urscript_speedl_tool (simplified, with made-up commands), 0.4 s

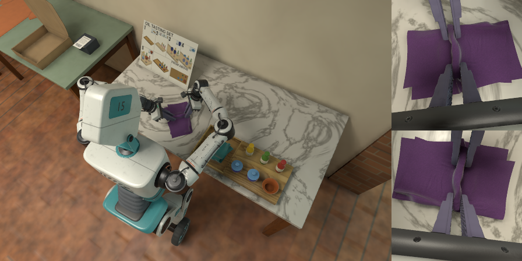R -133 1229 795, -38 92 -8, -22 -1 98, 15. L -216 1228 775, 53 84 12, 21 0 -98, 15. Base. Camera 1246, -6 87 48, 100 6 0

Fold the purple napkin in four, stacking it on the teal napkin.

right: speedl(in_tool([0.001, -0.005, 0.000, 0.01, 0.00, 0.00]), a=5)
right: rq_move(238)
left: speedl(in_tool([0.001, 0.005, 0.000, 0.00, 0.00, -0.01]), a=5)
left: rq_move(238)
set_base([0.000, 0.000, 0.000])
